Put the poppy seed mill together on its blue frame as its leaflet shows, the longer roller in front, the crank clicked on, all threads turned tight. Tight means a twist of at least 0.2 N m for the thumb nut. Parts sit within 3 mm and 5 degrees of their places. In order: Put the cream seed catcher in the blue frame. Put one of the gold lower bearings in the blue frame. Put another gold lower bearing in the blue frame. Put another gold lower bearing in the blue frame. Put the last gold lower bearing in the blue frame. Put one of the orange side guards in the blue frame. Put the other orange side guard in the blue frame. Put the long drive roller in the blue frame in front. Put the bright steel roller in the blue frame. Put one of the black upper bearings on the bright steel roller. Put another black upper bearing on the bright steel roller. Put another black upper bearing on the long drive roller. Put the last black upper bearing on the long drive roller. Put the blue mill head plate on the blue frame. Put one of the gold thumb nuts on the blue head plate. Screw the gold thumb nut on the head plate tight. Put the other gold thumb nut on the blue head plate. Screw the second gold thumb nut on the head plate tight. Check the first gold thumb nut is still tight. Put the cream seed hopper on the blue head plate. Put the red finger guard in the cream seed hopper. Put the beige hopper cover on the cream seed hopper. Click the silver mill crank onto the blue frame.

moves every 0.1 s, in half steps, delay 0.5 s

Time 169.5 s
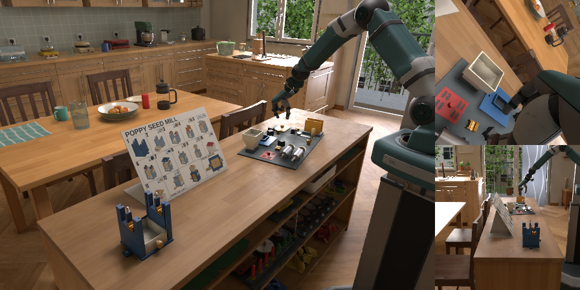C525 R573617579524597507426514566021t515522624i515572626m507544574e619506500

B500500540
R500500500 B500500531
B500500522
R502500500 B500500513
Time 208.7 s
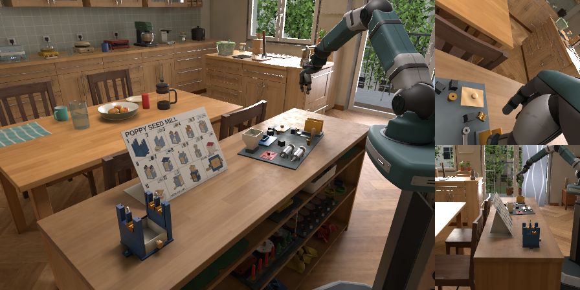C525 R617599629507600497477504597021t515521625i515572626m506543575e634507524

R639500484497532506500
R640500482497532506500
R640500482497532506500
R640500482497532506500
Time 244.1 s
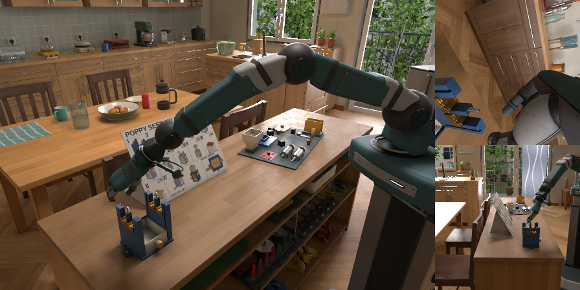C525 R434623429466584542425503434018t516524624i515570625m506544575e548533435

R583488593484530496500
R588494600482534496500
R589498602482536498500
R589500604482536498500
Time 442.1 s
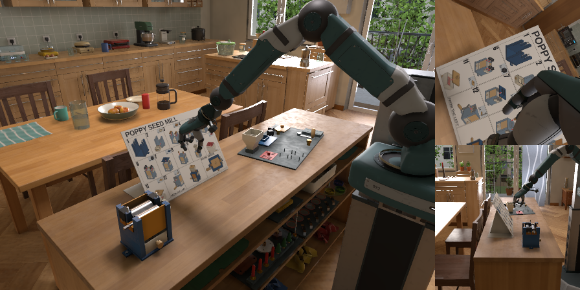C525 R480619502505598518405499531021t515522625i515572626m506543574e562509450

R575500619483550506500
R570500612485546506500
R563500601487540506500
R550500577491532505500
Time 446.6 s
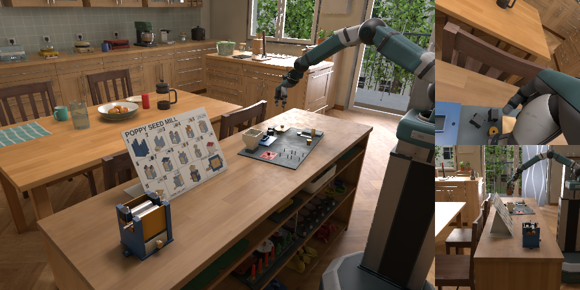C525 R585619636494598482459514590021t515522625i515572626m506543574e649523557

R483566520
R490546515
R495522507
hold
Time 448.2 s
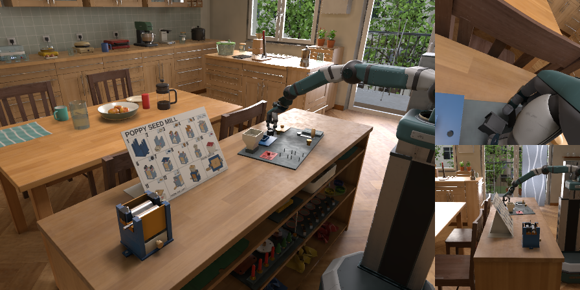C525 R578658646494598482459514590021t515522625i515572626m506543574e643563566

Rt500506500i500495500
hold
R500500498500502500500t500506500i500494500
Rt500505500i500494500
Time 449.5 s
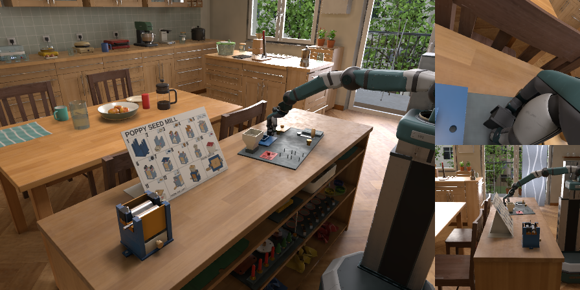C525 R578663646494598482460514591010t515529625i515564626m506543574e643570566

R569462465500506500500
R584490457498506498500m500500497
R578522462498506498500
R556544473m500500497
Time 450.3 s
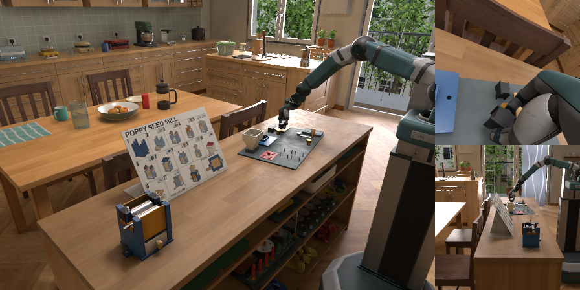C525 R594650637492598483464513592009t515530625i515563626m506544567e648539565

R502510500
hold
hold
R498500500503490494500
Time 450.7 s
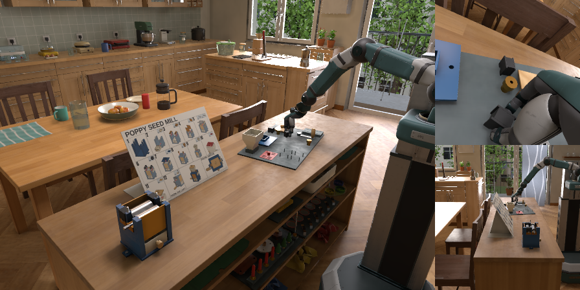C525 R599661634493598482466514593009t515530625i515564626m507544565e649541567

R496500499506478489500
R494500499508466483500
R494500499513458481500
R494502497515452480500
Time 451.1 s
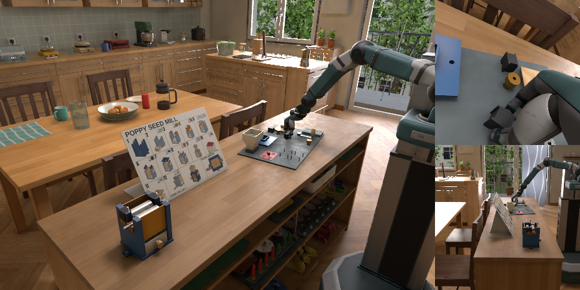C525 R600663635493598482466514593009t515530625i515563626m507544565e649544567

R494502497517450480500
R495502495519450480500
R495502493521450481500
R495502491522452483500
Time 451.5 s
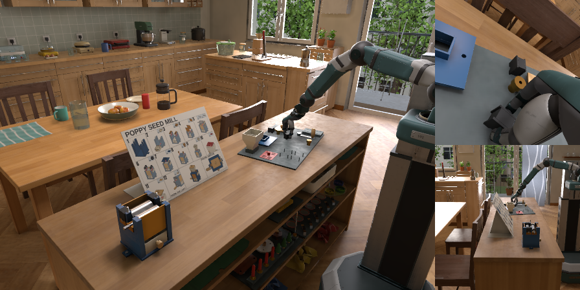C525 R599663635505599487449514585009t515530625i515563626m507544565e648544567

R495504491526452483500
R497504492530454486500
R499504492532456486500
R501506492536458489500
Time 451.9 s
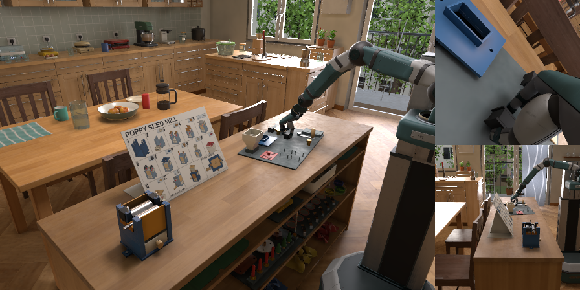C525 R599663635522597506423513562009t515530625i515563626m507544565e647544566

R501506492539462491500
R501506492541466493500
R503506492539472493500
R503506494531480496500
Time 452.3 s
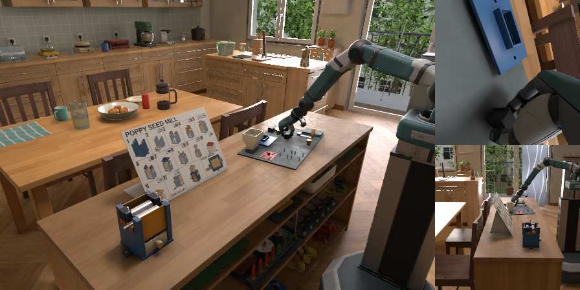C525 R598663635526590535407513535009t515530625i515563626m507544565e645543564

R503504496523488497500
hold
R500502500504498501500
R500500500
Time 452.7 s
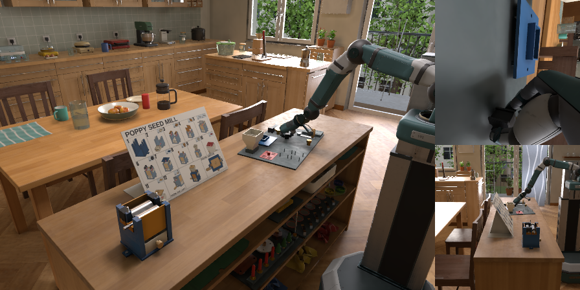C525 R598664634518573566402513512009t515530625i515563626m507544565e644543563

R500500500500500500500
Rt500506498i501494498
Rt500502500i500498500
Rt500499500i500501500
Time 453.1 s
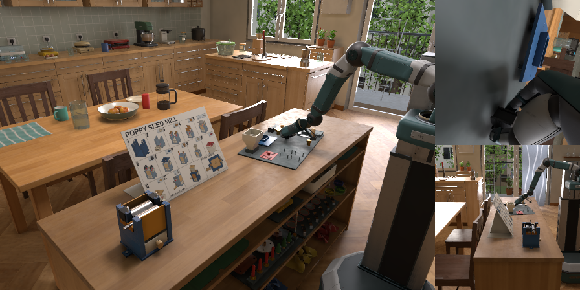C525 R598664634513563577401514505009t515530625i515563626m507544565e643545563

Rt500497500i500503500
Rt500495500i500505500
Rt500492499i500508499m500501503
Rt500495499m500500504
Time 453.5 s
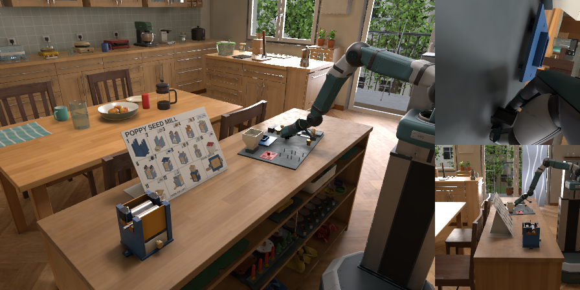C525 R598664634513562577401514505009t515530625i515563626m507544565e643545563

Rt500498500
R500498500498502500500m500500506
R500492502487510506500
R500484502478518511500i500499500m500500504
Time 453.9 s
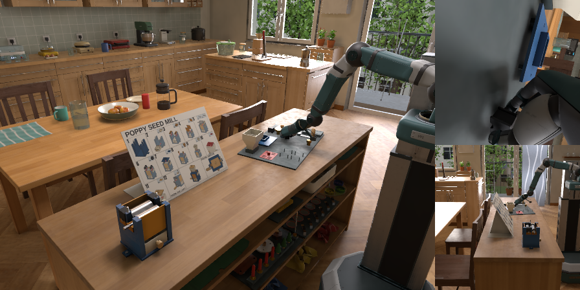C525 R598664634513563577401514505015t515525625i515567626m507544565e643545563

R500482502476520511500
R500484502479518509500m500500501
R498490502487512506500
Ri500499500
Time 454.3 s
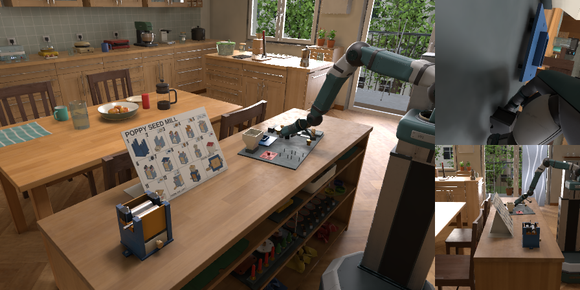C525 R598664634514564575401513507022t515522625i515573625m507544571e643545563

R500500500
hold
R500500500498500500500
R500500502494504501500
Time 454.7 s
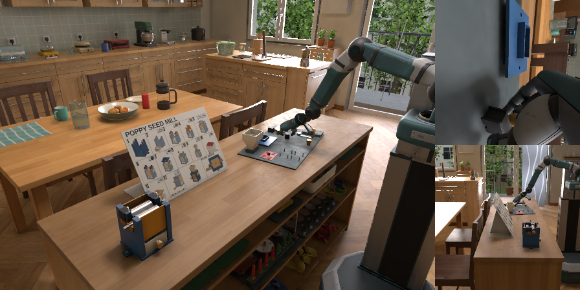C525 R598661634517576562402507518021t515522625i515572625m507544574e644540563

R499498504490510503500
R499498506487510504500
R499498504490508503500
R500500502494506501500
R500500500
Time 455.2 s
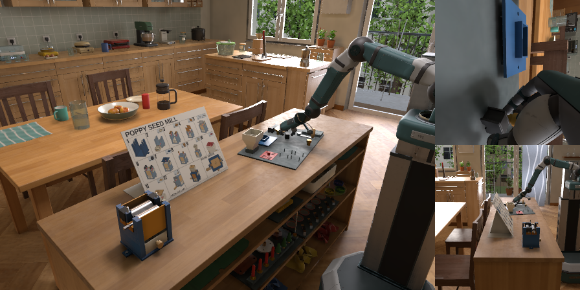C525 R598661634518578560402507520021t515522625i515571625m507544574e645540563

hold
hold
Rt500506500i500496500
hold
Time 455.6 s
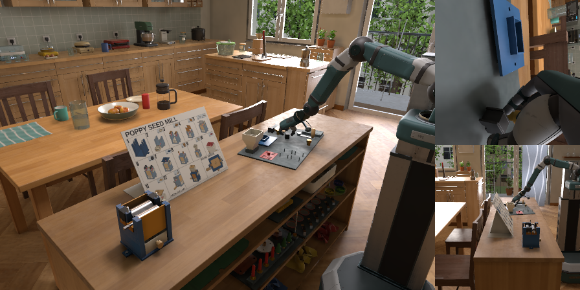C525 R598661635520583553404507526021t515522625i515571625m507544574e645540563

Rt500506500i500496500
Rt500505500i500496500
Rt500505500i500496500
Rt500505500i500496500
Rt500502499i500499500
Rt500506498i501495499m500500499
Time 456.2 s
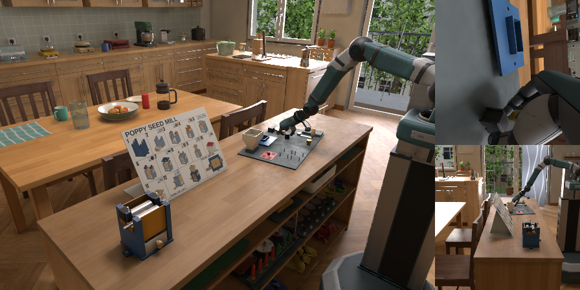C525 R598661635520583552404507526015t515526625i515568625m507544574e645540563

Rt501510497i502491497m500500497
Ri502490497
R500484500t501510497i501489497m500500497
R500458500m500500497
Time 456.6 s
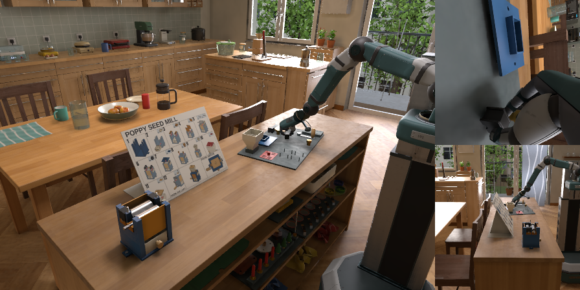C525 R598661635520583552404507526010t515530625i515566626m507544574e645540563

R500426500m500500497
R500398500m500500497
R498380498
R497370494498498500500m500500497
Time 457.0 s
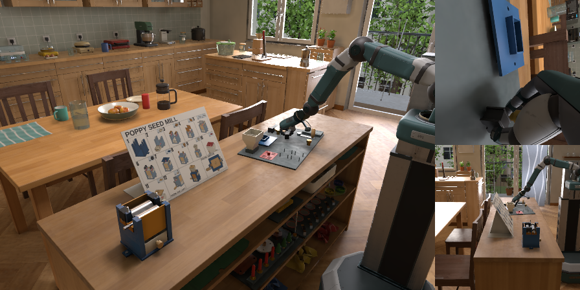C525 R598661635520583552404507526008t515531624i516565625m507544571e645540563

R485376474498494498500
R467394441500490500500m500500497
R451422413500484500500
R439454397500480500500
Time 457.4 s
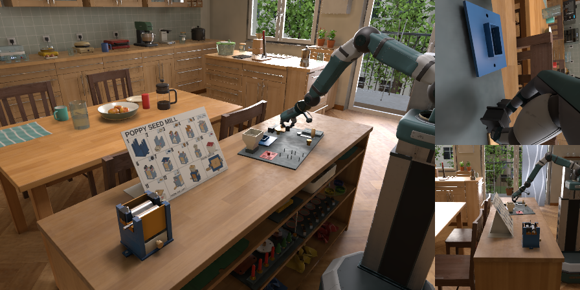C525 R598646635520583552404506526008t516532624i515565625m507544568e648528559

R432478388498478500500
R429492382498476500500
R429500380500474500500
R429502378500474500500
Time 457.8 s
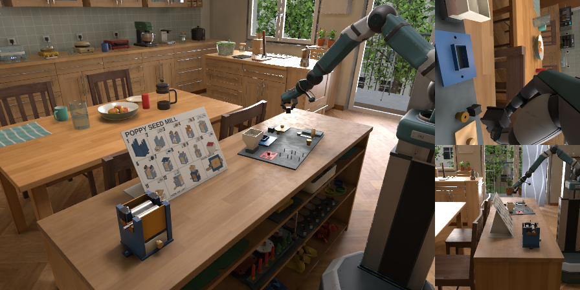C525 R594620628517583553403506522008t516532624i515565625m507544564e652510548

R427500378498474500500
R427500378498474500500
R427502378500474500500
R427502378500474500500
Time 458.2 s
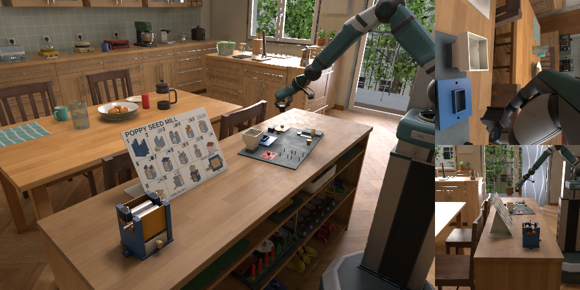C525 R580613604509583555400507506008t516532624i515565625m507544563e650502536

R427500378498474500500
R427500378498476500500
R428502376500476500500
R428500376500474502500
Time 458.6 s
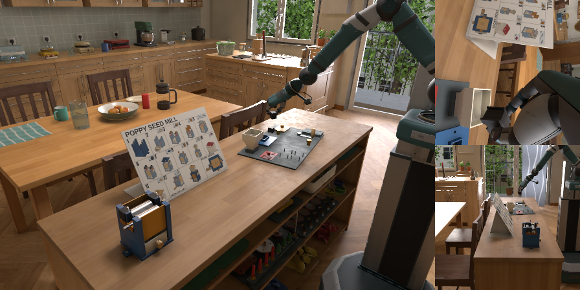C525 R564613579498583556401507486008t516532624i515565625m507544563e645500526

R430500376500476502500
R431500376500478500500
R430502376500478500500
R429502378500478500500
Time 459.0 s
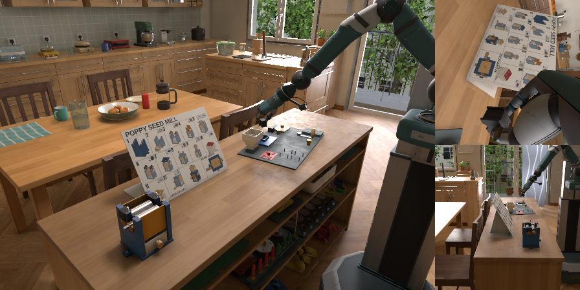C525 R549613554488583554406507468008t516532624i515565625m507544563e639502517

R433500380500480500500
R436500387500482502500
R446500406500486502500
R461500430500490502500
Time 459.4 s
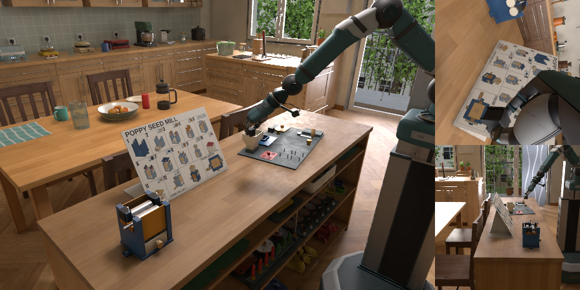C525 R533613528478583551413507451008t516532624i515565625m507544563e632506507

R478500455500494502500
R491500479
R499500494500500500500
R500498498
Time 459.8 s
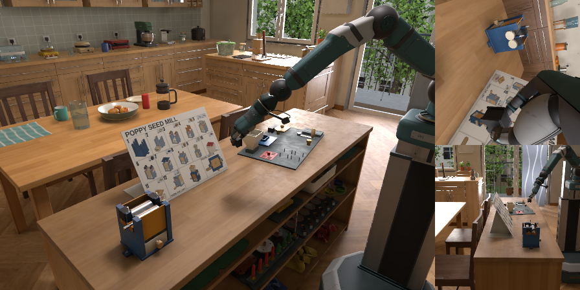C525 R518613503471583547422508438008t516532624i515565625m507544563e625513498

hold
Rt500509498m500501499 B503500500
B514500499
R498502498500500500500 B529500497
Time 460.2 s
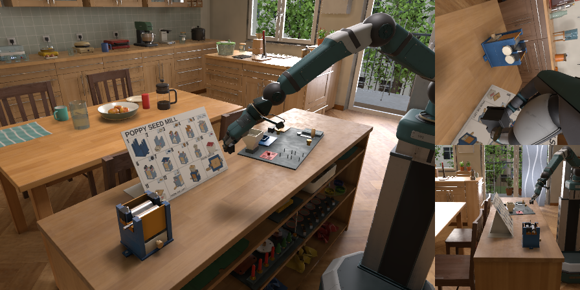C525 R512613493468583546425507434008t516532624i515565625m507544563e622518494

B542500496
B551500495
B557500495
B558500494
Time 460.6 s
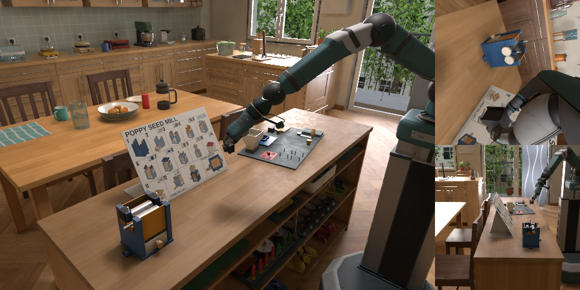C525 R511613492468583545425507434008t515531624i515564625m507545563e622517493

R500500500 B554500494
B546500495
B535500497
B520500498
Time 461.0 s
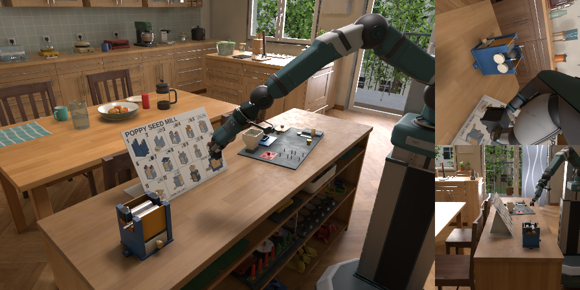C525 R498613479468583546424507435009t515531624i515564625m507545562e610518481

hold
hold
hold
hold
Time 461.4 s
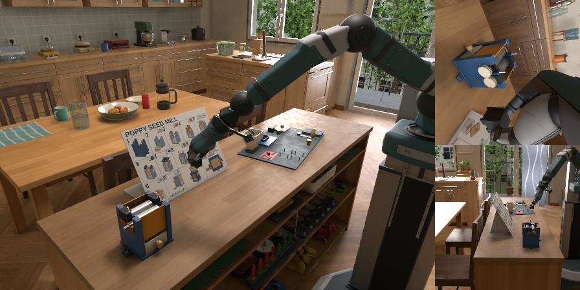C525 R483613466469583546423507436009t515531624i515564625m507545562e595517465

hold
hold
hold
hold
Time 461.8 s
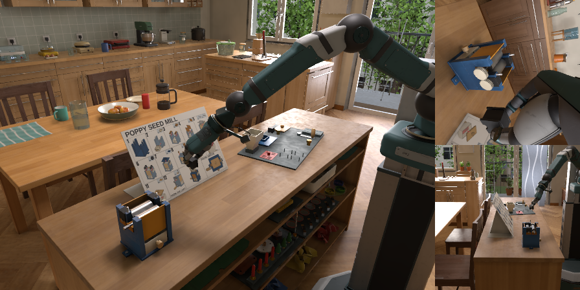C525 R481613465469583546423507436009t515531624i515564625m507545562e591517462

R483502480499498508500
R463502457496496516500
R444506432495494524500
R432510417492492529500
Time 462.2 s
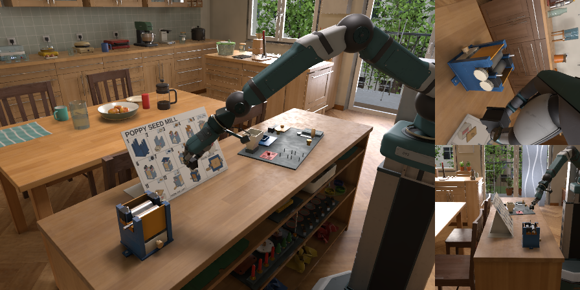C525 R481613464469583546423507436009t515531624i515564625m507545562e591517462

R432516417492492531500
R441524428492494527500
R466536455496496518500
R488542480
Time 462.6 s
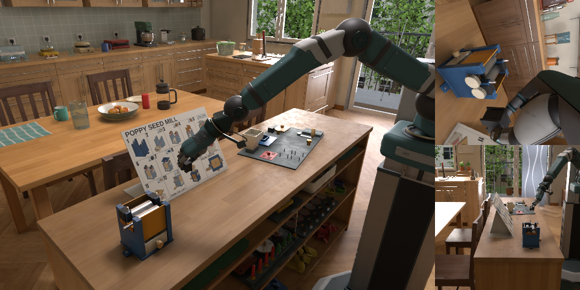C525 R475613458462581544424500435009t515531624i515564625m507545562e590520460

R499526494
hold
hold
hold
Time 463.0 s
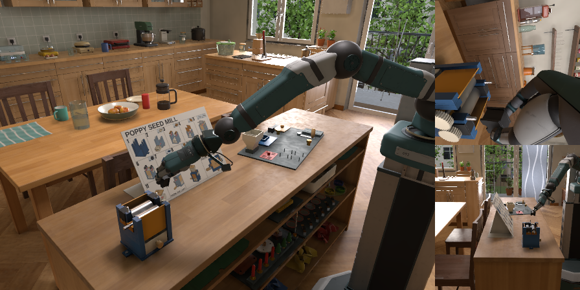C525 R461617442445574538429482432009t515531624i515564625m507545562e584533454

hold
R500518500498500500500
R500534502498502500500
R498526502
R500512502
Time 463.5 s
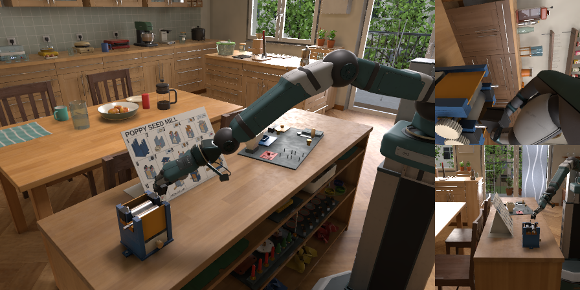C525 R460622441443573537430480432009t515531624i515564625m507545562e582539453

R500504500500500500500
hold
R498502498
R499502496
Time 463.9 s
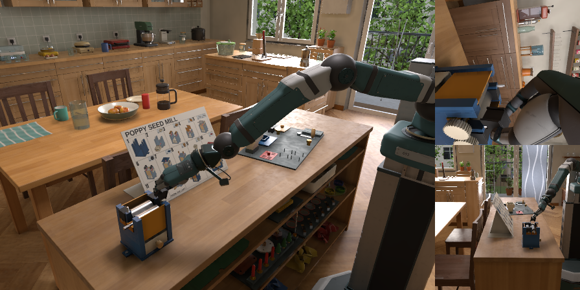C525 R460627441444574537429480432009t515531624i515564625m507545562e581541453

R501502494
R503502494500500498500
R501502496501500490500
R494502499502500482500
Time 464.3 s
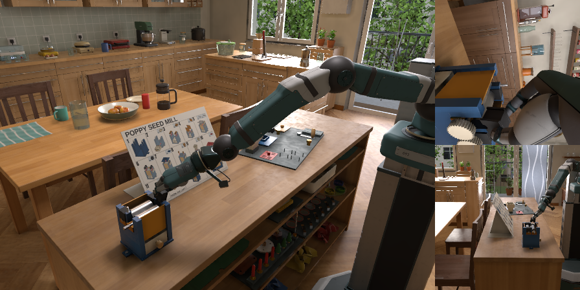C525 R459627441443574537429480432009t515531624i515564625m507545562e581543453

R490506501503500474500
R488506500504502470500
R492506501503502476500
R494502499502500484500
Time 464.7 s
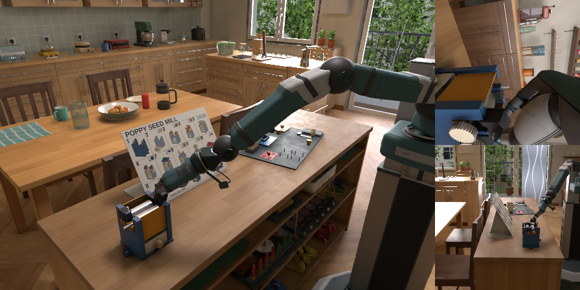C525 R460628440445575537429481432009t514531624i515564625m507545562e580543453

R498500500501500492500
hold
hold
R500514500
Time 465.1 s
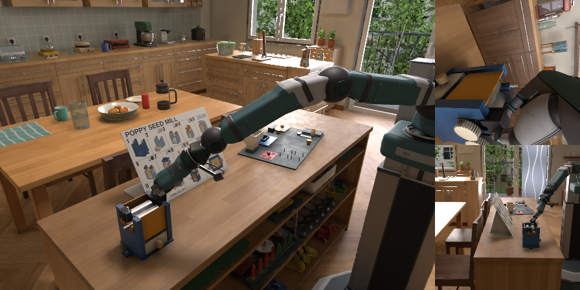C525 R458630440460583539427496432009t515531624i515564625m507545562e579549453

R500526500
R500524500
R500516500
hold
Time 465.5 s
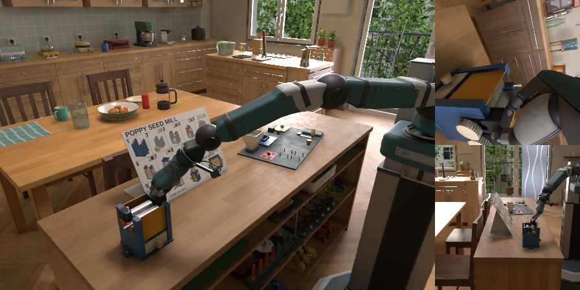C525 R458630440464585539427501432009t515531625i515564625m507545562e578554452

hold
hold
hold
Rt501508498i501492498
